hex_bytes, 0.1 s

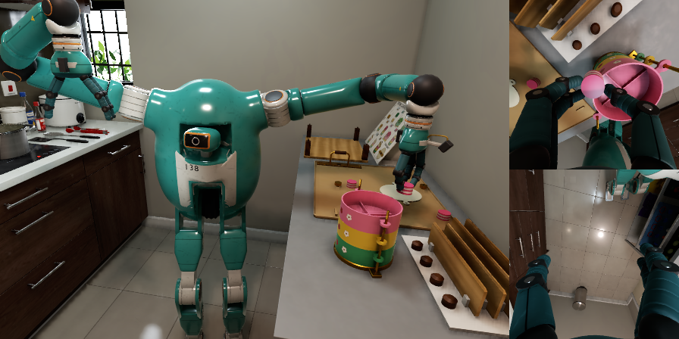R -436 162 783, 0 100 0, 100 0 8, 126, tips 0 -75 146, 12 74 147, -12 74 147. L 395 313 739, -1 100 0, -75 0 -66, 27, tips 0 22 145, 12 -24 146, -12 -20 146. Base. Camera 519, 1 36 93, 100 -3 0

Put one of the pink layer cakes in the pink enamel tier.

8008008008008008000008008008008008008008008008007D690880080480B73FE70800800800800800800800800800800800800
